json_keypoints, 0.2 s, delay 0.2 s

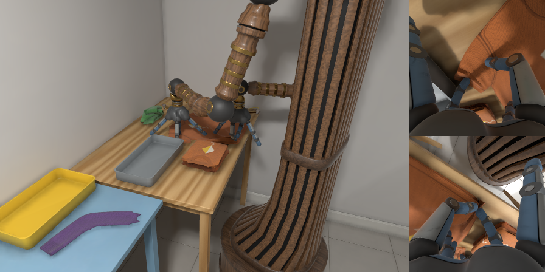R 287 17 835, 0 0 -100, -14 99 0, 0, tips 0 -10 174, 129 0 171, 0 8 173, -125 0 173. L 555 182 819, 0 0 -100, 64 -77 0, 59, tips 0 39 178, 145 0 159, 0 -39 178, -145 0 158. Base. Camera -452 1206 1580, 55 -69 -47, -77 -63 2
{"right": {"points": [287.6, 16.6, 954.8, 288.7, 7.0, 834.8, 286.0, 26.8, 834.8], "thumb": [0.0, -10.2, 173.7], "index": [129.4, 0.0, 170.8], "middle": [0.3, 8.4, 172.8], "ring": [-125.3, 0.0, 173.2]}, "left": {"points": [555.2, 181.7, 938.9, 580.6, 151.5, 818.9, 529.9, 212.1, 818.9], "thumb": [0.0, 39.1, 178.4], "index": [144.6, 0.0, 158.9], "middle": [0.1, -39.5, 178.3], "ring": [-145.4, 0.0, 158.2]}, "base": [0.0, 0.0, 0.000]}

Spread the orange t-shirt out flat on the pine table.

{"right": {"points": [287.6, 16.8, 954.8, 288.8, 7.1, 834.8, 286.0, 26.9, 834.8], "thumb": [0.0, 5.5, 163.3], "index": [130.2, 0.0, 170.5], "middle": [0.3, -15.6, 154.6], "ring": [-125.5, 0.0, 173.2]}, "left": {"points": [555.6, 182.2, 935.7, 571.1, 163.7, 815.7, 539.6, 201.3, 815.8], "thumb": [0.0, 26.8, 173.9], "index": [132.3, 0.0, 168.4], "middle": [0.1, -22.5, 171.6], "ring": [-133.7, 0.0, 167.5]}, "base": [0.1, 0.0, 0.000]}
